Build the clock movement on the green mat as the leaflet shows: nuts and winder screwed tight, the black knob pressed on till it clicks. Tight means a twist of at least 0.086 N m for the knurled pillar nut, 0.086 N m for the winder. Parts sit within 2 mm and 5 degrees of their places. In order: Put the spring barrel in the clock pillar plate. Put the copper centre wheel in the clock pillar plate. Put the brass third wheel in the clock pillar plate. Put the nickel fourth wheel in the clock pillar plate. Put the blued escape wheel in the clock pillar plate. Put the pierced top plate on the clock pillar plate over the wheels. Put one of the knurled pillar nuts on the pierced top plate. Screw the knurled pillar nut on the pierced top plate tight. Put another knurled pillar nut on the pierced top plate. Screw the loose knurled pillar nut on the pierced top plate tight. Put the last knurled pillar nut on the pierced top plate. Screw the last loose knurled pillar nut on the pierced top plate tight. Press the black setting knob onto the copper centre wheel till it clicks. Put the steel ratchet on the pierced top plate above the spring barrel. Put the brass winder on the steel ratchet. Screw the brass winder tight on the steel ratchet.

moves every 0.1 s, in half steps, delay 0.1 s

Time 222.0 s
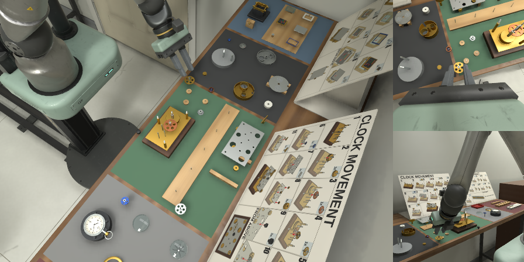C562 R493671393543580457430500429022e438548380

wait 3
R503510497502500501494
R506518493
R508520492
R508518494
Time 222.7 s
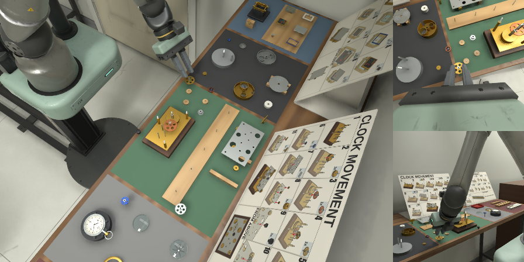C562 R493673392543580458430500429016e440549379

R508514494500498500500
R506512493
hold
hold
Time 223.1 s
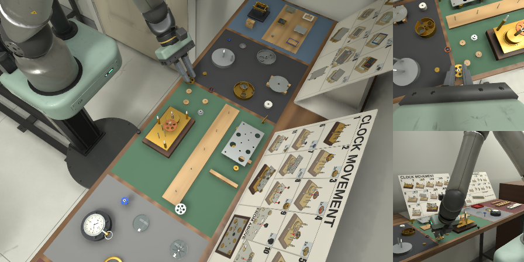C562 R495677391543580458430500428016e444552377

R500500500
R500500500500500500484
hold
R500500500
